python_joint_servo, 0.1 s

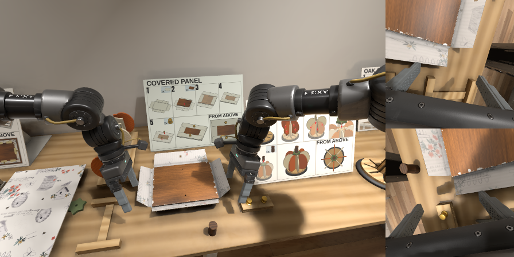R joints 106 9 -120 88 -59 37 -113, 487 -72 63, -34 13 -93, 92 25 -30, 109. L joints 104 47 -113 117 -63 25 -89, 408 243 67, -28 -31 -91, -89 -27 37, 110. Torso joints 650. Base. Camera 135 13 558, 78 12 -62, 15 -99 0
right.servo_j([1.844, 0.159, -2.086, 1.541, -1.029, 0.647, -1.965])
right.gripper.move(0.109)
left.servo_j([1.817, 0.816, -1.972, 2.037, -1.094, 0.441, -1.559])
left.gripper.move(0.110)
torso.move(0.650)
base.move(0.000, 0.000, 0.000)

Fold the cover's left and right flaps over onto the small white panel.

right.servo_j([1.846, 0.177, -2.065, 1.572, -1.021, 0.618, -1.930])
left.servo_j([1.824, 0.818, -1.965, 2.046, -1.093, 0.441, -1.561])
